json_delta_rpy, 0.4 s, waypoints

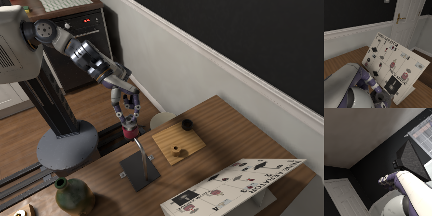R 469 90 611, 35 94 5, 84 -33 43, 96, tips 15 -12 123, 21 106 124, 4 106 125, -13 107 122, -28 104 102. L 589 476 334, 66 -10 -74, -16 -99 -1, 8, tips 16 -31 124, 15 -63 125, 7 -44 66, -10 -42 59, -21 -41 53. Camera 962 463 780, -64 21 -74, 29 96 2

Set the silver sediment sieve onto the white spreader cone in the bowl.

{"right": {"position": {"x": -0.1, "y": -0.1, "z": 0.0}, "rotation": {"roll": 0.0, "pitch": 0.0, "yaw": -0.1}}, "left": {"position": {"x": -0.4, "y": 0.1, "z": -9.3}, "grip": 0.00, "thumb": {"thumb_x": 0.3, "thumb_y": -6.1, "thumb_z": -1.7}, "index": {"index_x": 0.9, "index_y": 6.2, "index_z": -1.8}, "ring": {"ring_x": -0.1, "ring_y": -0.1, "ring_z": -0.1}, "little": {"little_x": 0.7, "little_y": -0.5, "little_z": -0.4}}}
